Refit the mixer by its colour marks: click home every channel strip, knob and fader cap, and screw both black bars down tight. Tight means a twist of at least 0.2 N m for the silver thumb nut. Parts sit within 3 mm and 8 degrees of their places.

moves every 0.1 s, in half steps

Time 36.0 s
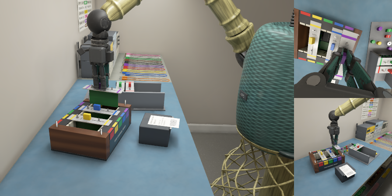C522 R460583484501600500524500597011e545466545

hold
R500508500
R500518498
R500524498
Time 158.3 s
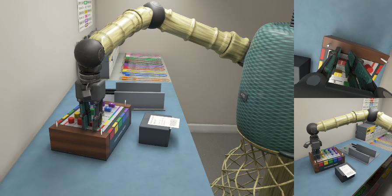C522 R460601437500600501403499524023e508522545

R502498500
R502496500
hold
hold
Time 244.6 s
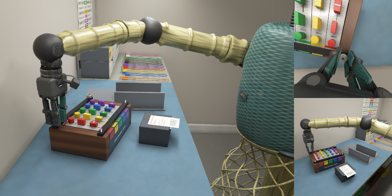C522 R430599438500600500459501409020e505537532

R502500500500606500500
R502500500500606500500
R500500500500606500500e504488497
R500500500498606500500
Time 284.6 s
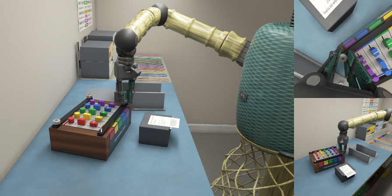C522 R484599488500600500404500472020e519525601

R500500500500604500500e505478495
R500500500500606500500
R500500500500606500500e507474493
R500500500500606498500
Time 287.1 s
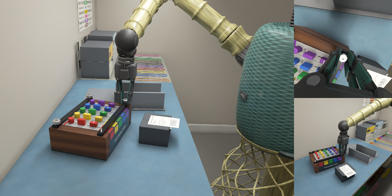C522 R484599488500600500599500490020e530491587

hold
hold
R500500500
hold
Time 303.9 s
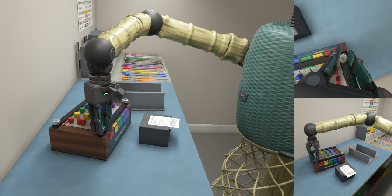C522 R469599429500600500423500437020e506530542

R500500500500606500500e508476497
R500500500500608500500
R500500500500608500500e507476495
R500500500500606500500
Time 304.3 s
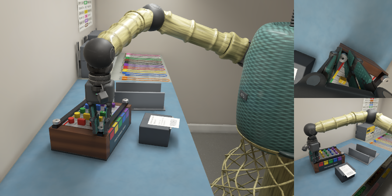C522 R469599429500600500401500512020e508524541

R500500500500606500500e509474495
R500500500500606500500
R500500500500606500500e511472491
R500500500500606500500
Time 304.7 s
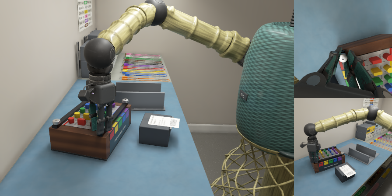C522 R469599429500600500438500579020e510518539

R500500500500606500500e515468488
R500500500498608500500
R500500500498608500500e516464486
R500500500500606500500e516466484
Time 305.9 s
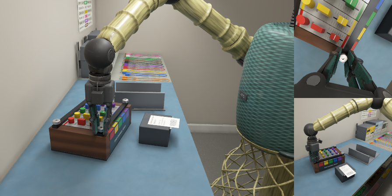C522 R469599428500600500599500488020e524495525

hold
hold
R500498500500500502500
hold
hold
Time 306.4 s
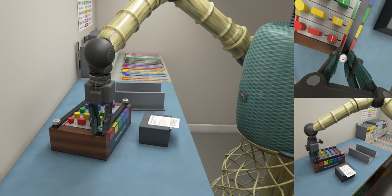C522 R469599428500600500599500483020e526492523

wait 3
R500496500
hold
hold
R500496500500456500510
R500496500500412502508e474530530
R500498500500396502500
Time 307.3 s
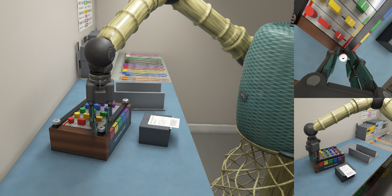C522 R469599428500600500599500515030e523495526

R500502500500396500500e470540532
R502502498500394500500
R500502500502392500500e473542528
R500500500500394502500
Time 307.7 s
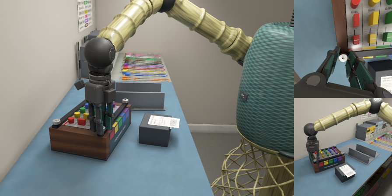C522 R469599428500600500550500586028e517503532

R500500500500396500500e477540525
R502500500500396500500
R500500500500394500500e480538519
R500500500500394502500
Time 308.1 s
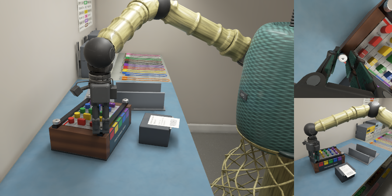C522 R469599428500600499475501597028e513511537

R502500500500392502500e484536514
R502500500502394500500
R500502500502394500500e485536510
R500500498500394500500
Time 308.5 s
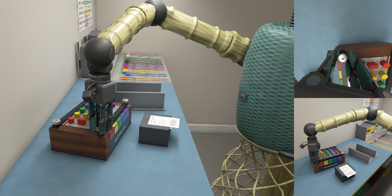C522 R469599428500600500413500550028e510518540

R502500500500394500500e487534512
R500498500500394502500
R500502500500394500500e491530507
R500500498500394500500e491530505
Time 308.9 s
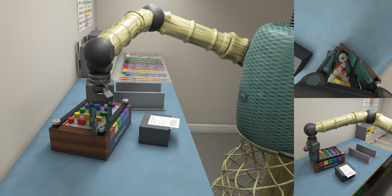C522 R469599428501600500404500473028e507525542

R500500500500394500500e491530505
R502500500500394502500e493524505
R502500500500394502500e493524505
R502500500500394500500
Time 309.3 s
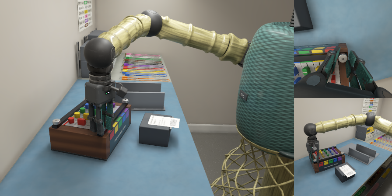C522 R469599428500600500452500412028e506531543

R498500500500394500500e494522503
R500500500500394500500e494526501
R502500500500394502500e494522501
R502500500500394502500
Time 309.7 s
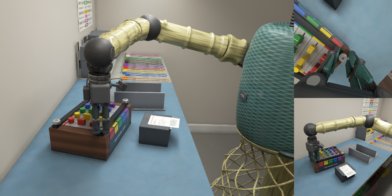C522 R469599429500600500528500404028e505535544

R502500500502394500500e496520501
R500500500502394500500
R500502498500402500500e496520501
R500498498500438500500
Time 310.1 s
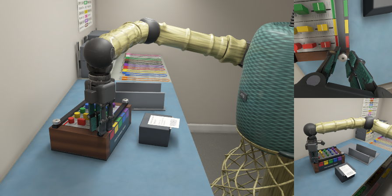C522 R469599428500600500582500442028e504539544

hold
hold
hold
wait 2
R502502500
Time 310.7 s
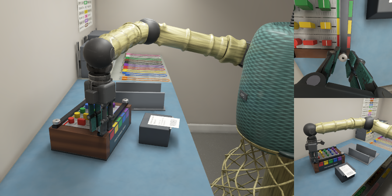C522 R469599428500600501587500451028e504539543

hold
hold
hold
R500498500500544500472
R500498500500588500500e504484501
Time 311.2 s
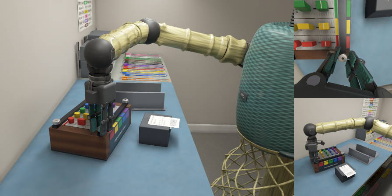C522 R469599428500600501580500440027e504538543

R500498500500604500500e502490500
R502500500500604500500
R502500500500608500500e504482499
R502500500500608500500
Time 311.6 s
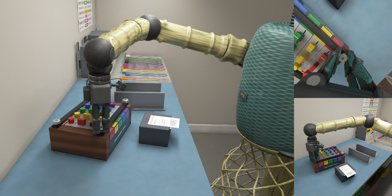C522 R469599429500600500524500403020e505535543

R502500500500606500500e506478499
R502500500500606500500e504484497
R502500500500606500500
R502500500498606500500e506476497
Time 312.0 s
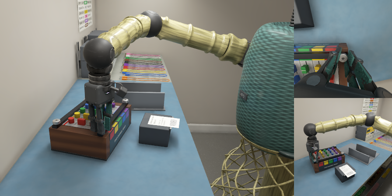C522 R469599429500600500447501415020e506530542

R502500500498606500500e506478499
R502500498498606500500e506480497
R502500498500606500500
R502500498500606500500e509472495
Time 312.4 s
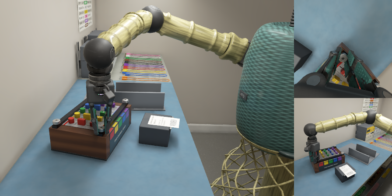C522 R469599429500600500401500487020e507525541

R502500498498608500500
R502500498498608500500e509472493
R502500498500606500500
R500500498500606500500e513470490
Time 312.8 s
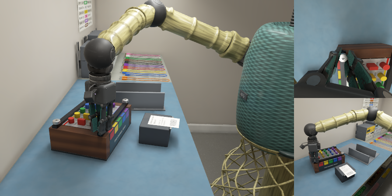C522 R469599429500600500416500554020e510518540

R500500498500606500500
R500500498498606500500e515468488
R500500498498606500500e515470488
R500500498498606500500
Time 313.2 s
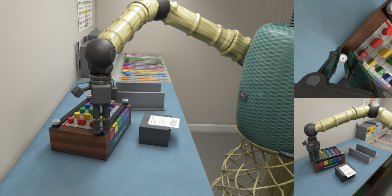C522 R469599429500600500489500599020e513512537

R500500498498606500500e518464484
R500500498498608500500
R500500500498606500500e520466481
R500500500498606500500
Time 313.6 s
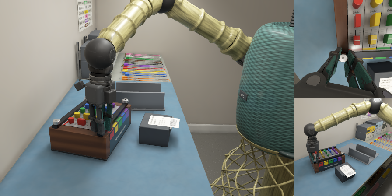C522 R469599428500600500563500577020e517504532

R500500500498606500500e523464477
R500500500500606500500
R500500500500606500500e526464470
R500500500500598500500
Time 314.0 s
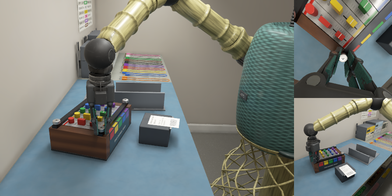C522 R469599428500600500598500519020e523496526

R500500500500562500500e528468470
R500498500500524500500
hold
hold
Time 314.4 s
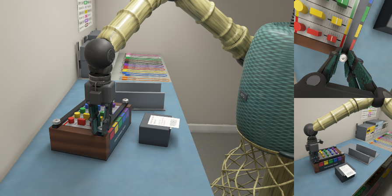C522 R469599428500600500598500481020e526492522

hold
hold
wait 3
R500498500500454500510
R500498500500408500507e472530532
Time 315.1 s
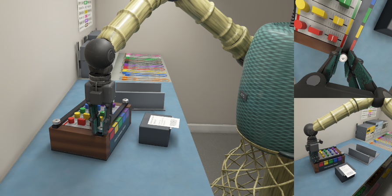C522 R469599428500600500600500494025e525493523

R500500502502392500500e467540539
R500500502500392500500
R500500498500392500500e472540532
R500500498500390502500e472542530
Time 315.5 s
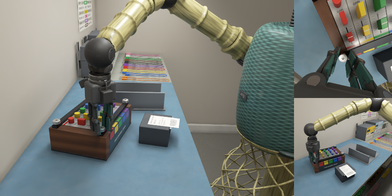C522 R469599428500600500574500568027e519501531

R500502500500390502500
R500502502500390500500e479538523
R502500500502392500500e477544521
R500500498500392500500
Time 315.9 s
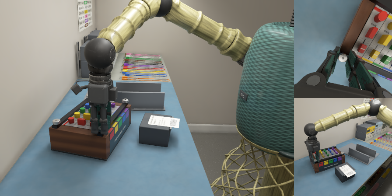C522 R469599428500600500501500600027e514510536

R500500500500390500500e482536516
R502500500500392500500e484538516
R502500500500394502500e486534514
R500500500500396502500e487532512
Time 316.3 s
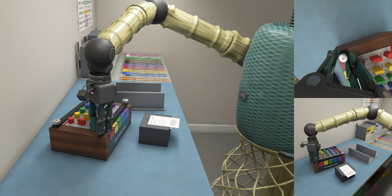C522 R469599429500600499428500570027e510517539

R500500500500396500500
R502502500502396500500e489532508
R500500498500396502500
R500500500500396500500e489532508
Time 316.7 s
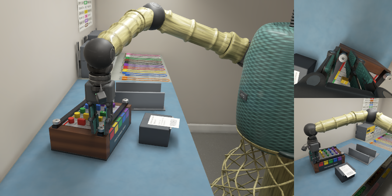C522 R469599428500600500400500499027e508524541

R502498500500396500500
R500500500500396500500e493524505
R500500500500396502500e493524505
R500500500500396502500e492526503
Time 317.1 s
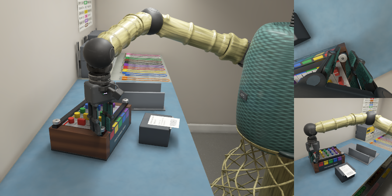C522 R469599428500600500429500429027e506529543

R502502500502396500500e494524503
R500500498500396500500e494522501
R502500498500396500500e494522501
R502500500500396502500
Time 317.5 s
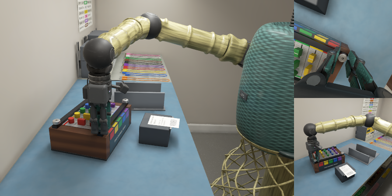C522 R469599428501600500490500401027e505534543

R500500500500412502500e496516503
R500498500500452500500
hold
hold
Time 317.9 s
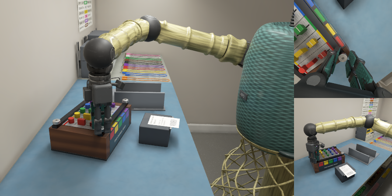C522 R469599429500600500539500408027e504536543

R502500500500500500500
hold
R500500500500516500472e505476495
R500500500500556500500e511454491
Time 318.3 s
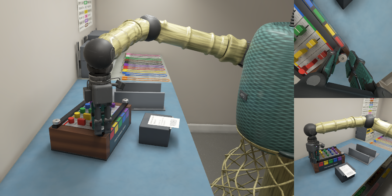C522 R469599429500600500538500407027e505534543

R502498500500592500500
R502498500500606500500e509466493
R502498500500606500500
R502498500500606500500e507476493
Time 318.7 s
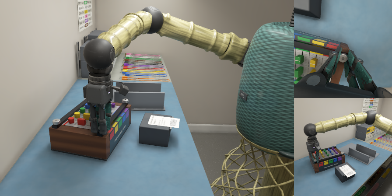C522 R469599429500600500464500407020e507526542

R502498498500606500500
R502498498500606498500e511470492
R502498498498606498500e509472493
R502496498500606500500e511472492
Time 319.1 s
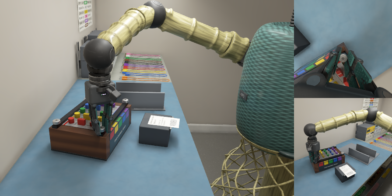C522 R469599429500600500408500461020e509520540

R502496498500606500500
R500496498500606500500e513470488
R500496498500606500500
R500496498498608500500e516464486
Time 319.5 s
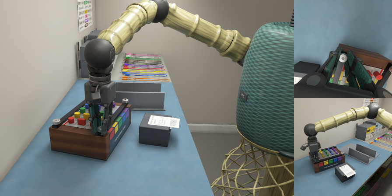C522 R469599429500600500407500537020e512513537

R500496498498608500500
R500496498500608500500e520464481
R500496498500612500500
R500496498500614500500e523460477
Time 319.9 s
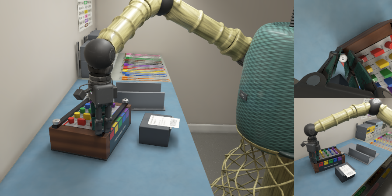C522 R469599429500600500453500588020e516505533

R500496498500614500500
R500496498498616500500e527458472
R500496498500614500500
R500496498500614500500e532460466
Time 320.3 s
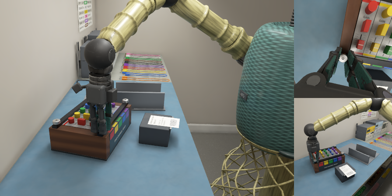C522 R469600428500600500534500594020e522497527

R500496498500614500500
R500496500500588500500e529470472
R500496500500542502500
hold
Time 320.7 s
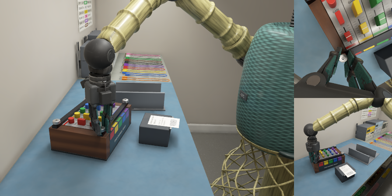C522 R469599428500600500585500553020e527492522

hold
hold
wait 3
R500494500498504500510
R500494500498504500508
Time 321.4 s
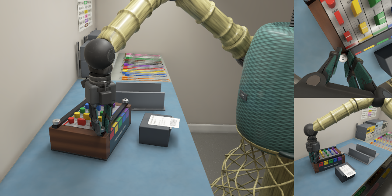C522 R469599428500600500586500551021e527491522

hold
hold
R500496500
R500468500502498500500
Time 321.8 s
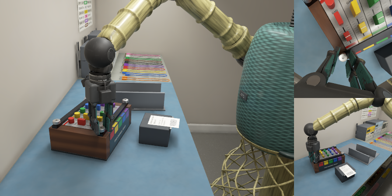C522 R469599428500600500587500550028e527491522

R503442506500488500500
R509440521500452500500e498486547
R511458539500416500500e483502573
R508480549502398500500e476514580
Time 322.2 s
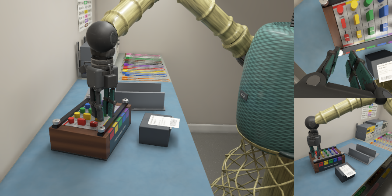C522 R470587433499600500565501576028e527488531

R510494549502394500500e474524578
R514500545502394500500e474528576
R514500547502394500500e477530574
R512502549500392500500e479532571
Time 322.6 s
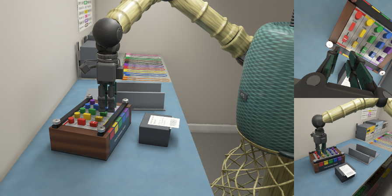C522 R473587443499600500492500600028e522493547

R512502549500392498500e481534571
R512502547502394498500e482536567
R512500547502394500500e486536564
R512502547502394500500e488536564
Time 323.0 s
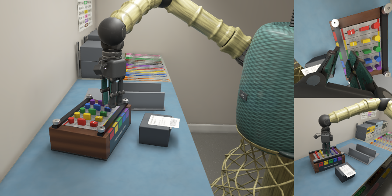C522 R475587454500600500423500563028e518501563

R512502547500394500500e490536562
R512502547500394500500e494534563
R512502547502392500500e496536559
R512504547502392500500e495538555
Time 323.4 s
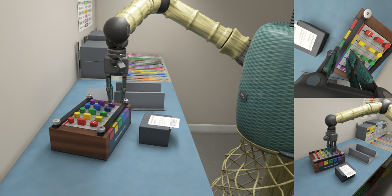C522 R478587464500600500401500489028e517508576

R512504547500394500500e499534557
R512504547500396500500e501534556
R514504547502394500500e501536552
R514506545502396500500e503536550
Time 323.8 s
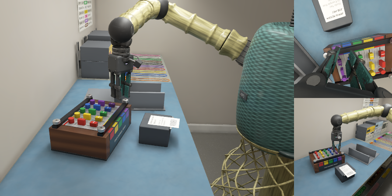C522 R481588474500600500439500421028e517516588

R510508545500398500500e506532550
R512510545500398500500e506536550
R512512543502402500500e506534546
R509516535502420500500e504530534
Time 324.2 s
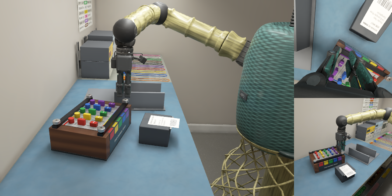C522 R483590484500600500510500400028e518524599

R505518526500444500500
R506512511500470500500
R503504504
hold
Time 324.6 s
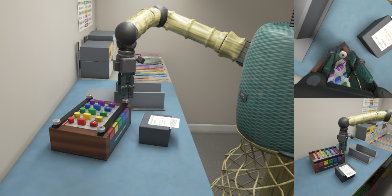C522 R484593488500600500536500407028e519526603

hold
hold
hold
R500502498
hold
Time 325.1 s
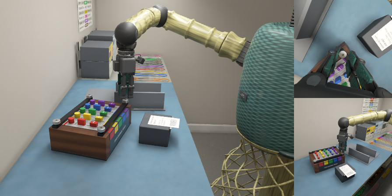C522 R484593488500600500535500406028e519526603

hold
hold
R502512500
R502522500
